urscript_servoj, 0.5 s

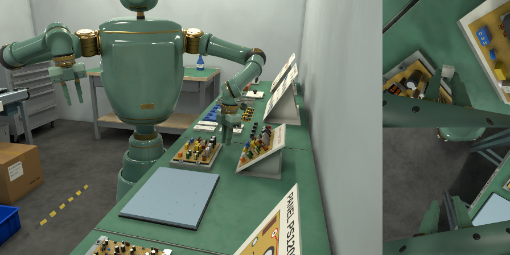R joints 81 60 -63 113 136 -125 -95, 439 -280 1051, 0 12 -99, -18 98 11, 27. L joints 77 53 -93 101 -127 85 -54, 461 269 854, 0 -6 -100, 98 20 -1, 19. Torso joints 338. Base. Camera 1541 -162 1306, -91 24 -32, 26 97 0
servoj([1.4190, 1.0484, -1.0941, 1.9648, 2.3731, -2.1785, -1.6619]) # right
rq_move(192) # right
servoj([1.3517, 0.9301, -1.6158, 1.7553, -2.2222, 1.4844, -0.9505]) # left
rq_move(211) # left
set_torso([0.338])
set_base([0.000, 0.000, 0.0000])

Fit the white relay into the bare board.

servoj([1.2481, 0.7987, -1.0546, 2.0585, 2.1134, -1.8281, -1.4971]) # right
servoj([1.2582, 1.0017, -1.3854, 1.9000, -2.0863, 1.4907, -0.0494]) # left
rq_move(222) # left
set_torso([0.339])
set_base([0.000, 0.000, -0.0002])
